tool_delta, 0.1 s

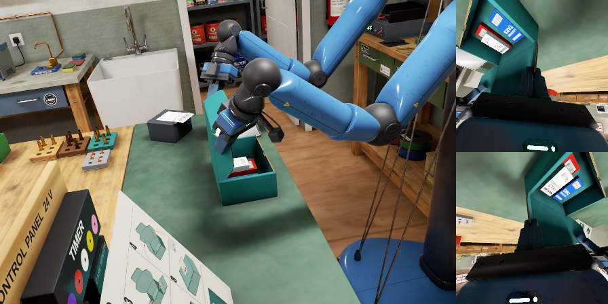R -95 410 1082, -32 80 -51, 85 0 -53, 2. L -60 413 821, -44 81 39, -67 -1 -74, 6. Base. Camera 1493, -5 46 88, 99 11 0

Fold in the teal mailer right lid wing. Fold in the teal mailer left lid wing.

R501511502521501528498 L500489501479500472494 B500500500
